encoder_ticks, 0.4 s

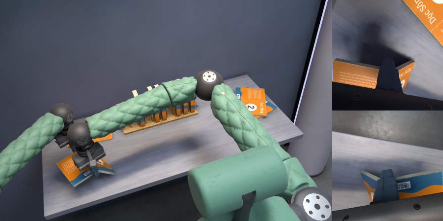R joints 106 -5 -94 93 109 -85 74, 560 343 95, -6 -2 -100, -38 92 0, 0. L joints 120 64 -115 111 99 -86 -114, 717 407 95, 5 2 -100, 38 -93 0, 0. Torso joints 454. Base. Camera -277 253 1067, 73 -19 -66, -32 -95 -8
3256,1989,981,3105,3285,1083,2890,0,3416,2777,735,3308,3176,1070,751,0,454,0,0,2048

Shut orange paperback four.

3265,1989,980,3102,3290,1086,2887,0,3420,2776,738,3306,3186,1061,750,0,454,0,0,2048
